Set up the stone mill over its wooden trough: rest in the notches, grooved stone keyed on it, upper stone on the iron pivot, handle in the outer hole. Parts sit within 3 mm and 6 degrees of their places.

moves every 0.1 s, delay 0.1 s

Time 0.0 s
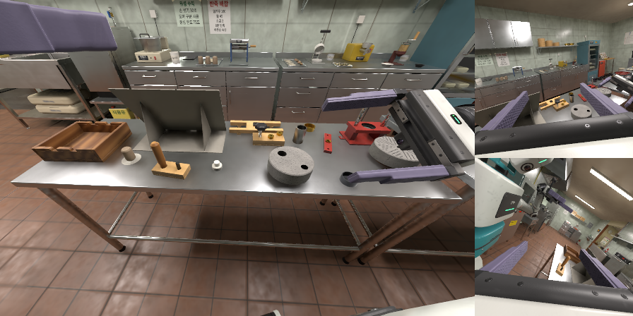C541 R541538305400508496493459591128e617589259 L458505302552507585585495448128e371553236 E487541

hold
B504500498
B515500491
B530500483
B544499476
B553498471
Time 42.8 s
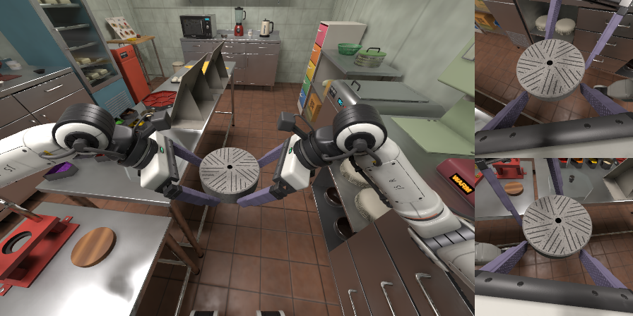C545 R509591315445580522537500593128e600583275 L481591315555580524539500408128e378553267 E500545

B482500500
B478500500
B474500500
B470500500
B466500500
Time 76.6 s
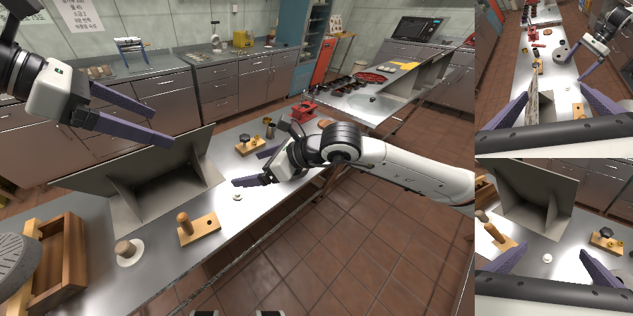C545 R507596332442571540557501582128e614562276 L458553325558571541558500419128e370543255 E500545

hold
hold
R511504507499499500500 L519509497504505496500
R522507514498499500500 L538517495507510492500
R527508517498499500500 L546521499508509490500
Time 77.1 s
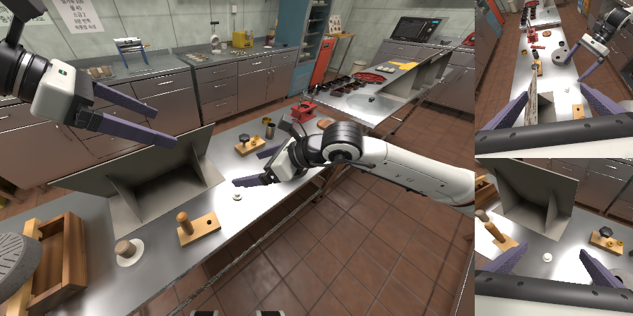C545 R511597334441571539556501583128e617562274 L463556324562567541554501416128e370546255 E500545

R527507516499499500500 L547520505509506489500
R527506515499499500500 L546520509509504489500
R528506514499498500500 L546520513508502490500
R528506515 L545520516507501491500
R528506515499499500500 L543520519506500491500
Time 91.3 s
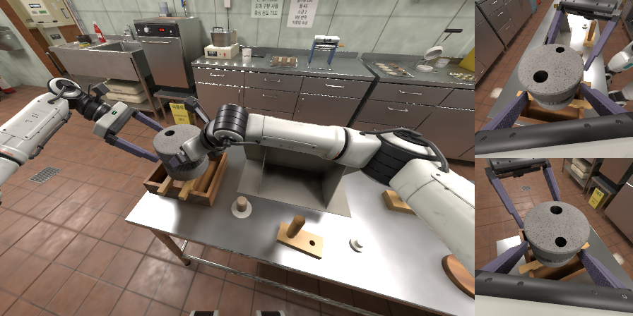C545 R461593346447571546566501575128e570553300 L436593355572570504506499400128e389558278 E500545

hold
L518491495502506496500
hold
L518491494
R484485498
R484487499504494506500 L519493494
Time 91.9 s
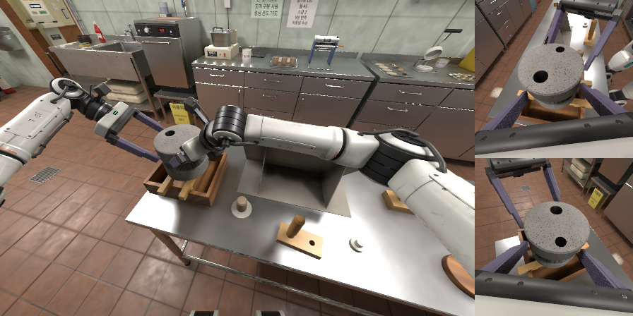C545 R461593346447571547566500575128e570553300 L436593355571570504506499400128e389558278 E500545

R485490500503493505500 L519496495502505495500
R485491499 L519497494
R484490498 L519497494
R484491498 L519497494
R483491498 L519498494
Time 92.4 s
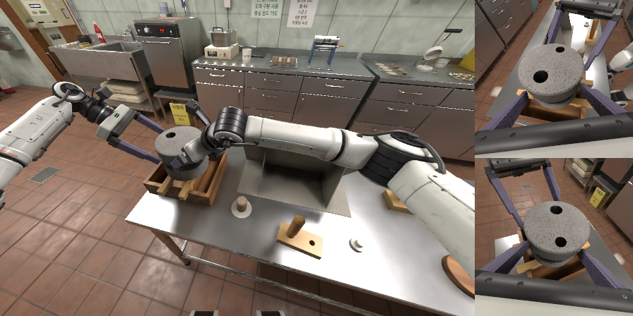C545 R461595347447572545566500576128e570553300 L436596356571570504507499400128e389559278 E500545

R483492498 L519499494
R483492498 L519499494
R483493498 L519499494
R483493498 L519500494
R483493498 L520500494
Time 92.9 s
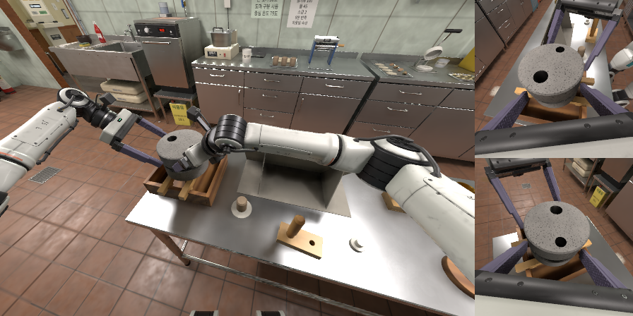C545 R461600347447572546566500576128e570556299 L436600356571570505507499400128e389561277 E500545

R483492498 L520499494
R483489498 L520496494
hold
hold
R486490498503495504500e498497501 L517496494501506496500
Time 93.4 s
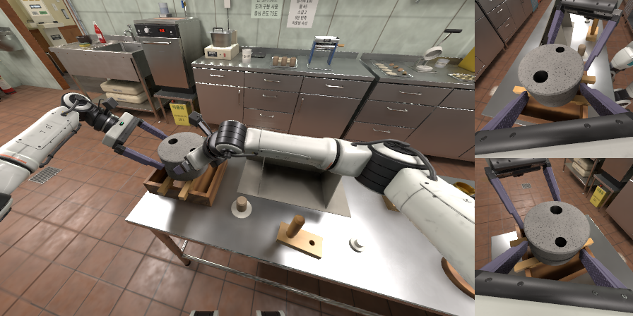C545 R461602347447571546566501576128e570558299 L436602356572570505507499400128e390562278 E500545

R489493497502496503500 L514498495501505497500
R493495498502497502500 L509499496501504499500
R497497498501498501500 L504499498500504499500
R501498497500499500500 L499499499500503499500
R506497494 L495497499500502500490
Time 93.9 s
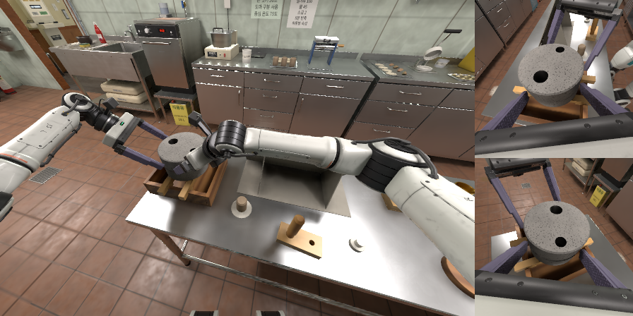C545 R461602347447572545566500575127e570556300 L436602356572570504506499400127e390561279 E500545

R514490487500500500500 L493484497501501500490
R523484480499501500503 L496469495502500500460
R531488472497502499500 L509461492503499500460
R539495467495504498500 L527455487504500498460
R544497466494505498500 L536459483503500499476
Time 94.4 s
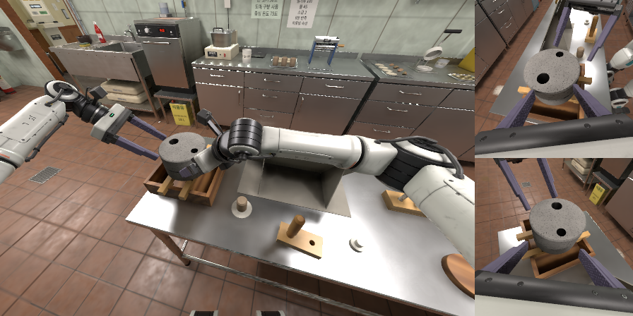C545 R473597337449574545567502574125e584555297 L437589354571570507507502400074e386558275 E500545

R546498469494505498500e537493487 L536463482503499499500
R547497473494505497500e538490485 L536468481503499498500
R549496475494505497500e537489482 L538471478502498498500
R550495477493505497500 L542476476501498499500
R551494479493506497500 L543481475500498499500
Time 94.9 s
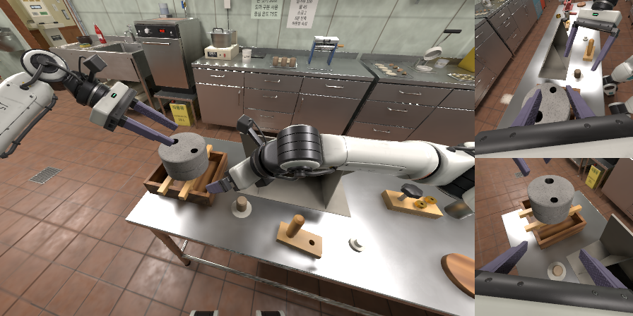C545 R498595321456580541574506567128e605550288 L457571343572568513511508401060e382556272 E500545

R552493482494506497500 L543487474500498499500
R553493484495506497500 L544492473500498498500
R553493485495506497500 L544496472499498498500
R553493487495506497500 L544501471498498499500
R554493489496506497500 L544505471498498499500
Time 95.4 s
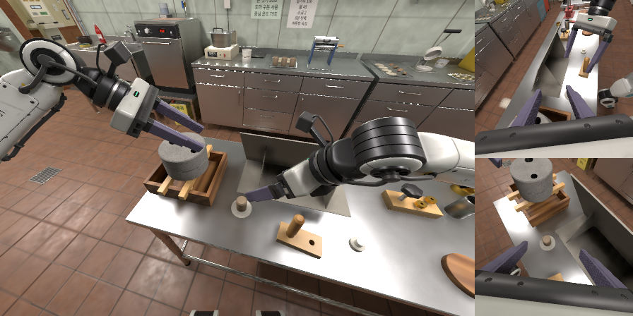C545 R527591312464585538582509557128e625545268 L482566329572568516516507401060e384556274 E500545

R554493491497506498500 L543509472497498499500
R554493493497506499500 L543513472497498500500
R555494495498506499500 L542516473498498500500
R555495497499506499500 L541519473498498499500
R554495498500506499500 L540522474497497499500
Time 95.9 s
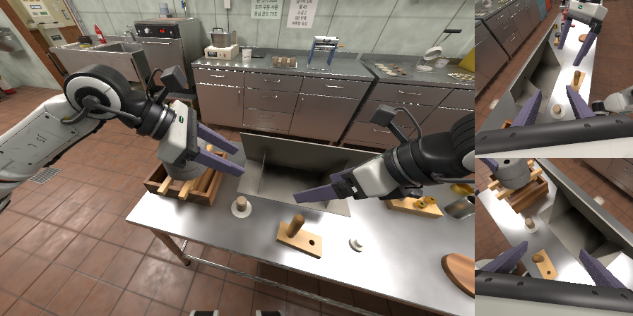C545 R557587308470587538588509547128e638539237 L505573313571568516520503402060e394560282 E500545

R554495501502507499500 L538525475497497500500
R554497503503507499500 L538527476497498500500
R554498506505506500500e497495456 L537530478498498500500
R554499508507506500500 L535532480499498501500
R553501511509507500500 L533534483499498501500
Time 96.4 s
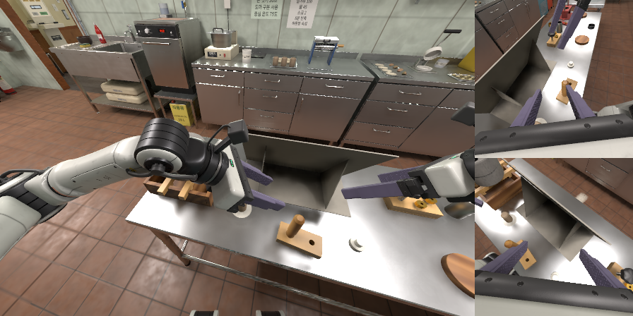C545 R586586310475585547593506537128e637535210 L527588300571569516524498403060e411570289 E500545

R552503513511507500500 L530535488500498501500
R551504516514506501500 L524533494501498501500
R547505517515506501500e493502480 L518527498502499502500
R529504511510504500500e497504489 L509516499e510505500
R509501504
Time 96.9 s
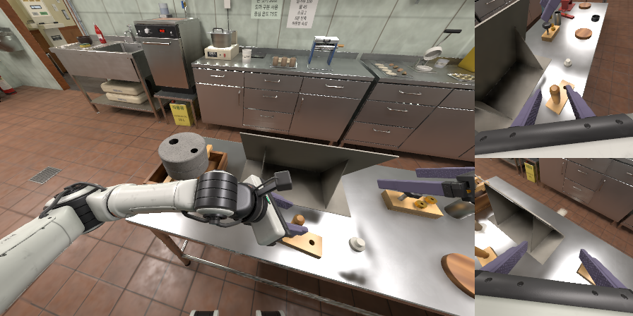C545 R611587318480573566596501528128e634534199 L540604296568570519527500404060e422578289 E500545

L499500500
hold
hold
hold
L504509502500499500500
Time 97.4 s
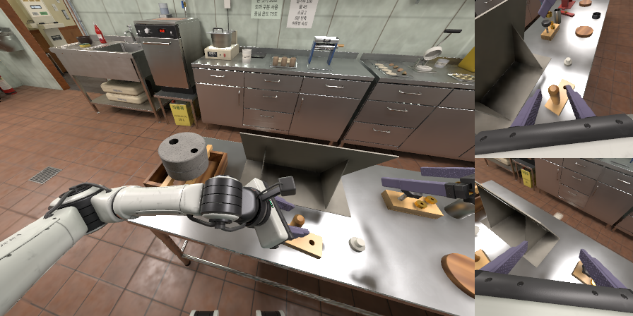C545 R614588319481571568596500527128e634535198 L540605296568571519527500404060e422578289 E500545

L509518503
L510520503
L508517503
L507515502
L506512502
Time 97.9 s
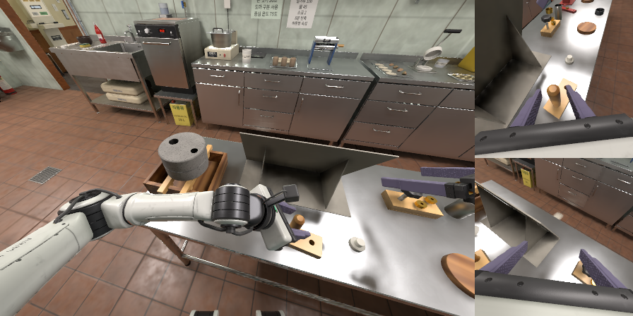C545 R614587319481571568596500527128e634535198 L545614297568571520528500404060e426583286 E500545

L503507501
hold
hold
L500500500500500500460
L500500500500500500460
L500500500500500500460
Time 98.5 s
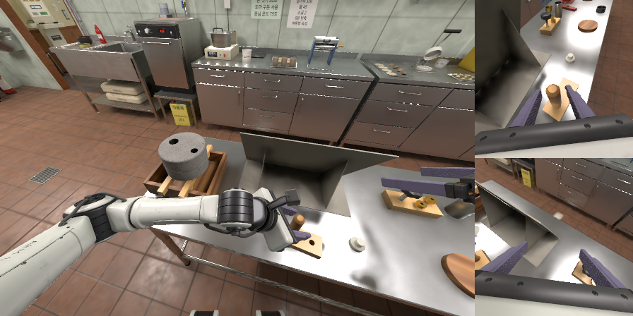C545 R614588319481571568596500527128e634535198 L546617298568571520528500404060e426584286 E500545

L500500500500500500460
L500500500500500500471
hold
L500498500
L500490500
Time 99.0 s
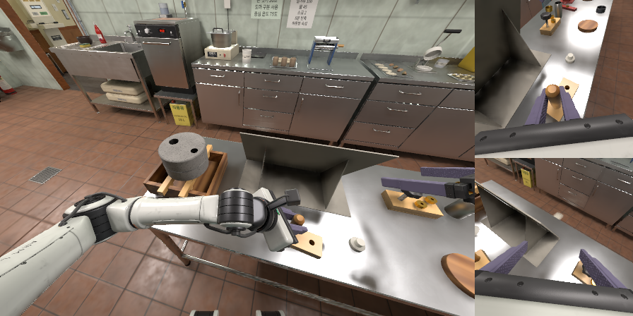C545 R614588319481571568596500527128e634535198 L546617298568571520528500404028e426584286 E500545

L500481500
L500473500
L500470500
L500480499
hold
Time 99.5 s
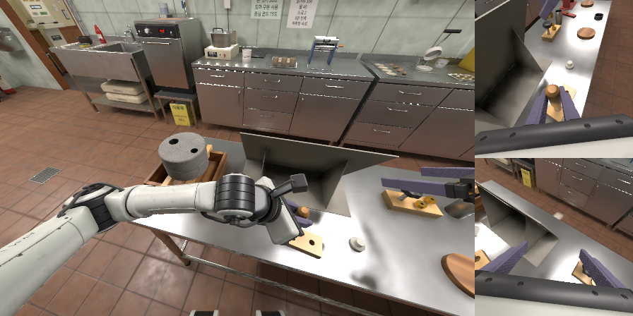C545 R614588319481571568596500527128e634535198 L546604297568571520528500404028e428578290 E500545

hold
hold
L482493515500494501500
L464485529501487502500
L456481533501486502500e470485500
L457480532500487501500e469483499
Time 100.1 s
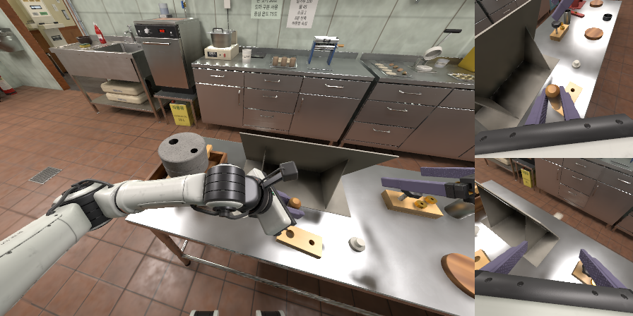C545 R614588319481571568596500527128e634535198 L536600305564572528539501408028e419575290 E500545

L458479531500488501500
L459478530500489501500
L459477529500490500500
L459476530500490500500
L459476530500490500500
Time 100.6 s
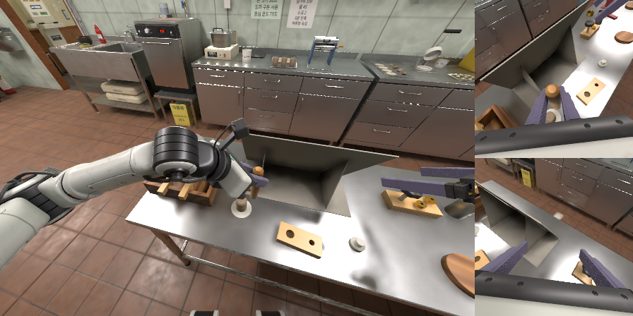C545 R614588319481571568596500527128e634535198 L512588322556572541558501418028e403566287 E500545

L459476529500490500500
L458477528500490500500
L458477529500490499500
L459477529499490499500
L458478529500490499500
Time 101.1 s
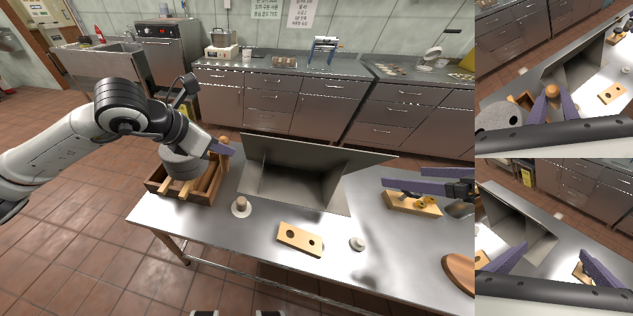C545 R614588319481571568596500527128e634535198 L489575338548572550572500431028e392558281 E500545

L457479529500489499500
L457483528500489499500
L463495525501488500500
L471507520502487501500
L484507511
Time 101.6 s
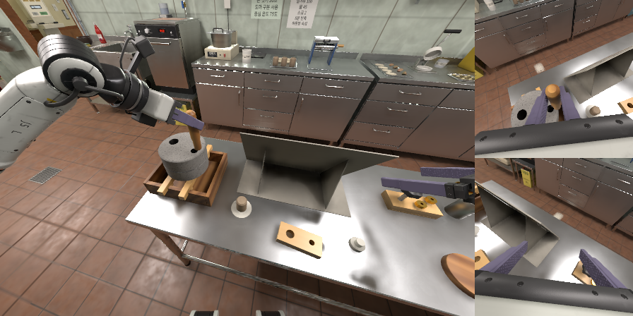C545 R614588319481571568596500527128e634535198 L467568352538571559585499447028e385555276 E500545

L494502503501497501500
hold
L501500500500500500500
L501501500
L501504499
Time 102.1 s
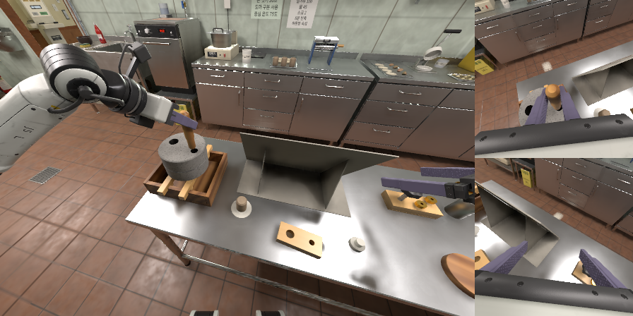C545 R614588319481571568596500527128e634535198 L464569354534571562588500452028e385555276 E500545

L501507498
L501509498
L501510499
L501511500
L500512500
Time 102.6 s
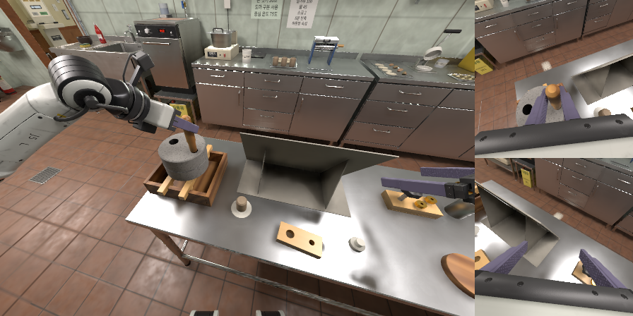C545 R614588319481571568596500527128e634535198 L465573353534570562587500452028e384558274 E500545

L499512500
L499511500
L500511500
L500510500500500501500
L500506500
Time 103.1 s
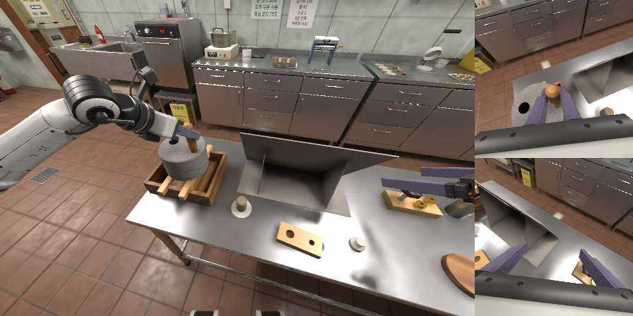C545 R614588319481571568596500527128e634535198 L465579354535570562587500452028e384560273 E500545

L499502500
hold
hold
L499502500500500500540
L499502500500500500540
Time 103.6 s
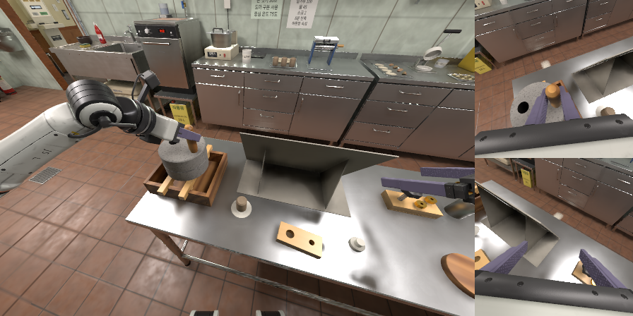C545 R614588319481571568596500527128e634535198 L465580354535570562587500451028e383560272 E500545

R500500500 L500502500499500501540
L500502500499500501540
L500501500500500500535
hold
hold
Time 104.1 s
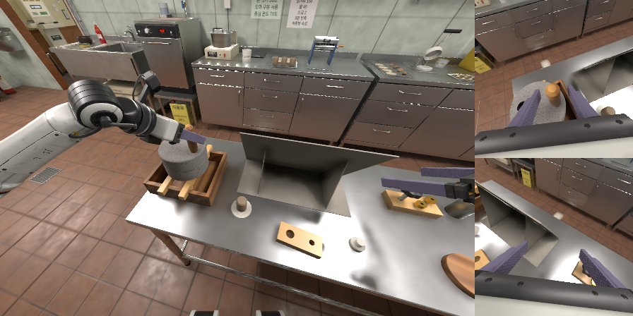C545 R614588319481571568596500527128e634535198 L465581353534571562587500451068e384561272 E500545

hold
L498494497
L496485492e493489497
L493477488e492486496
L491472485
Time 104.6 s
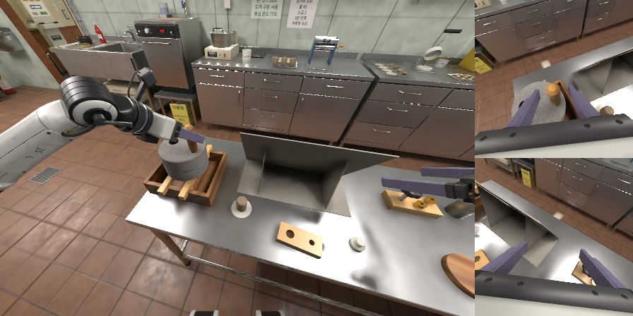C545 R614588319481571568596500527128e634535198 L464577351534570562587500451070e381557271 E500545

L489473479
L484478472
L480481467
L480480464
L485484472
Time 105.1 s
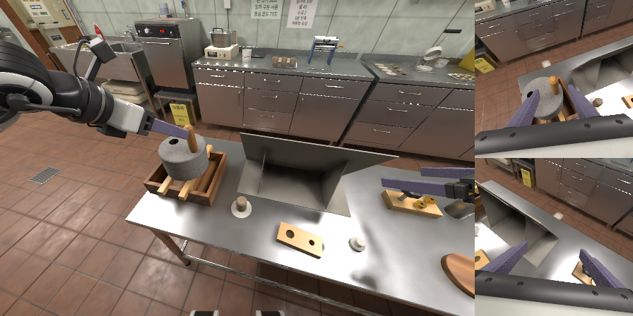C545 R614588319481571568596500527128e634535198 L456565339534570562587500452070e375551264 E500545

L493493487
hold
hold
hold
hold
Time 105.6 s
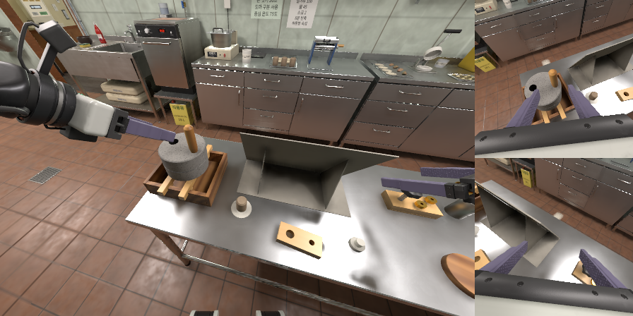C545 R614588319481571568596500527128e634535198 L452561331534571562587500451070e371548258 E500545

hold
hold
hold
hold
hold
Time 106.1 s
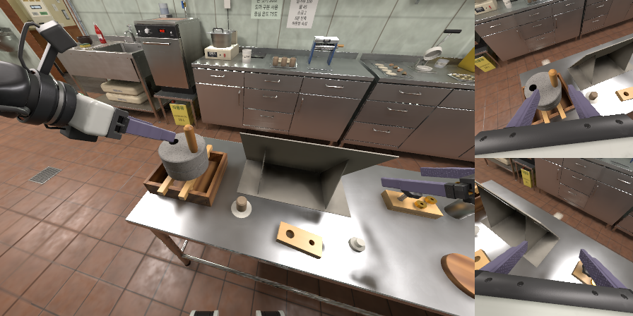C545 R614588319481571568596500527128e634535198 L452561331534571562587500451070e371548258 E500545

hold
hold
hold
hold
hold
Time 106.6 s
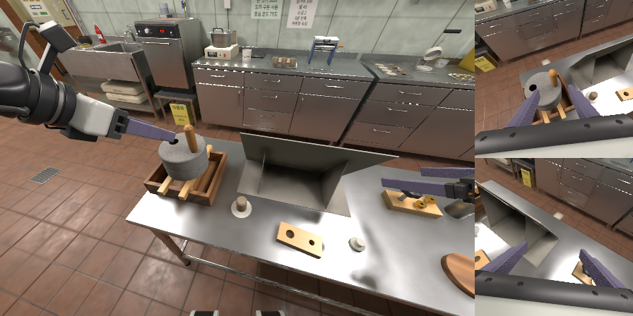C545 R614588319481571568596500527128e634535198 L452561331534571562587500451070e371548258 E500545

done
